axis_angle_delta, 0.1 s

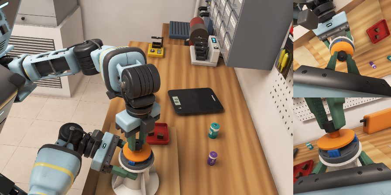R 596 74 101, 96 3 -26, 3 -100 -1, 79. L 596 75 192, -1 1 -100, 57 82 1, 29. Base. Camera 703 -403 729, -15 78 -61, 97 23 5

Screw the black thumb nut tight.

right position: 0.0 0.1 0.0; rotation: -0.70 -0.48 0.53 0.3; gripper: 7.0
left position: 0.0 -0.1 0.0; rotation: -0.14 -0.03 -0.99 3.5; gripper: 4.4
base: 0.0 0.0 0.0
